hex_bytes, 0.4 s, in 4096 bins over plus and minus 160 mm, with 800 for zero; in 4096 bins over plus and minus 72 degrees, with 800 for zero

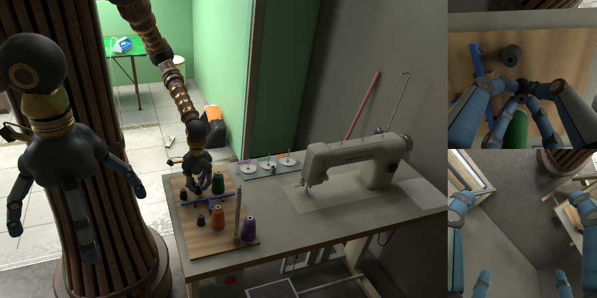R -253 457 418, 0 100 0, 90 0 45, 195, tips 0 -110 179, 109 0 179, 0 109 179, -109 0 179. L -86 957 1024, 0 100 0, -87 0 50, 22, tips 0 19 180, 23 0 179, 0 -22 180, -21 0 179. Base. Camera 1010, 2 60 80, 100 -3 0

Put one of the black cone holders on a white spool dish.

800800800800800800000800800800800800800800800800800800800800800800800800800F918007AD7D07788017B28028897B188F8027B3800800800
